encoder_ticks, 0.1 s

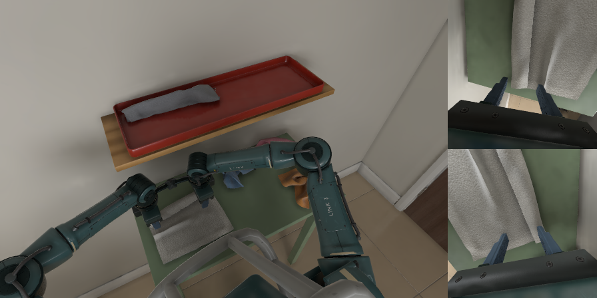R joints 111 21 -116 89 -77 70 -29, 521 -86 56, 14 0 -99, 99 1 14, 60. L joints 108 22 -113 88 100 -72 -26, 520 80 56, 14 0 -99, -99 0 -14, 60. Torso joints 250. Base. Camera 53 44 836, 60 -29 -75, -44 -90 -1
3307,2292,728,3055,1171,2839,1722,60,3281,2293,767,3054,3190,1229,1747,60,250,0,0,2048

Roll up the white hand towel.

3282,2264,746,2960,1229,2895,1647,60,3256,2267,786,2960,3246,1180,1672,60,250,0,0,2048
